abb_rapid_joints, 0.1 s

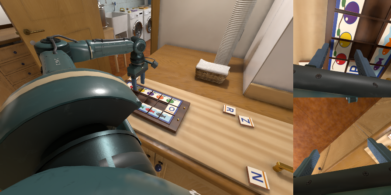R joints 135 69 -93 121 -54 114 -120, 291 -287 1223, 0 0 -100, 0 100 0, 110. L joints 88 98 -94 94 90 -84 112, 319 581 967, 0 0 -100, -90 -44 0, 59. Torso joints 433. Base. Head 60 41. Camera 71 73 1369, 38 65 -66, 86 -50 0
T_ROB_R: MoveAbsJ [135.1,69.1,-92.7,121.3,-53.7,113.9,-120.3], vmax, fine, tool0;
T_ROB_R: g_MoveTo 110.0;
T_ROB_L: MoveAbsJ [88.2,98.4,-94.4,94.0,90.0,-84.0,111.8], vmax, fine, tool0;
T_ROB_L: g_MoveTo 58.9;
Set_torso [433.2];
Set_base [0.0,0.0,0.0];
Set_head [59.8,41.2];

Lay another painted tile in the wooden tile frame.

T_ROB_R: MoveAbsJ [135.1,69.2,-92.7,121.3,-53.7,113.9,-120.3], vmax, fine, tool0;
T_ROB_L: MoveAbsJ [87.4,97.6,-93.6,99.7,89.4,-84.1,108.5], vmax, fine, tool0;
Set_head [59.6,41.2];
